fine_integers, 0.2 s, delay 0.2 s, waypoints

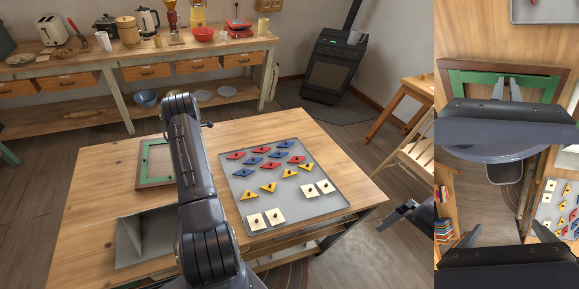R 377 3 398, 0 0 -100, 0 100 0, 110. L 230 724 56, -2 -4 -100, -32 -95 5, 12. Base. Head 62 46. Camera 10 72 802, 33 61 -72, 88 -47 0
37737,276,39825,6,-31400,9,11000,22977,72356,5645,30574,-4982,-195,1179,0,0,0,10773,8020

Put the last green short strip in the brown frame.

37693,231,39840,5,-31411,-1,11000,23093,72203,4996,30899,-5037,-35,780,-33,43,-10,10742,8031
